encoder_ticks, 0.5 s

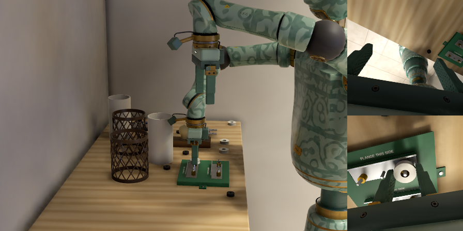R joints 88 35 -109 98 -122 82 -123, 452 -166 941, 0 0 -100, -26 -97 0, 37. L joints 127 36 -107 75 157 -123 80, 517 253 1279, 0 0 -100, 0 -100 0, 110. Torso joints 412. Base. Camera 802 1509 1593, -15 -95 -28, -99 16 0
3052,2442,812,3161,664,2983,647,37,3488,2457,827,2904,3837,646,2959,110,412,0,0,2048

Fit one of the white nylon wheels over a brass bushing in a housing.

3051,2443,812,3162,663,2983,648,52,3488,2458,827,2904,3837,646,2959,110,412,0,0,2048
